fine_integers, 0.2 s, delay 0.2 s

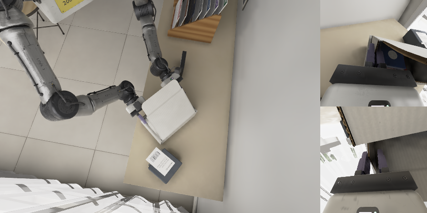R 524 -81 900, 97 -4 -25, 5 100 4, 22. L 538 133 898, 97 0 -24, 2 -100 5, 2. Camera 759 -246 1891, -23 24 -94, 67 74 3
52401,-8107,89955,682,18234,7,2220,53789,13288,89752,24487,673,19210,219

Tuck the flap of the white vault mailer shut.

46203,-7335,92257,14,20096,-125,20,53782,13258,89704,24506,703,19191,0
